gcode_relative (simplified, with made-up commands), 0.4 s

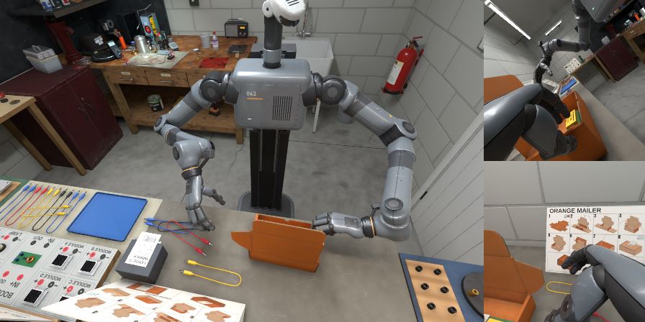R 518 -144 197, 13 61 -78, 98 -21 0, 81, tips 17 -2 123, 28 95 125, 6 97 124, -17 97 121. L 475 206 90, -4 -50 -86, 6 86 -51, 31, tips 17 -23 123, 26 -71 125, 6 -71 124, -15 -71 121. Base. Camera 907 23 831, -70 -13 -70, -14 99 -4

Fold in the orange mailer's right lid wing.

T1 G91 G1 X19.1 Y1.8 Z5.6 A11.1 B-2.3 C-1.9 S61.0
T1 M100 (thumb) 0.2 11.9 0.1
T1 M100 (index) -1.6 -7.6 -0.2
T1 M100 (middle) 0.0 -10.1 0.0
T1 M100 (ring) 1.6 -10.2 0.0
T2 G91 G1 X-0.6 Y-1.3 Z-16.0 A0.0 B0.0 C0.0 S30.8
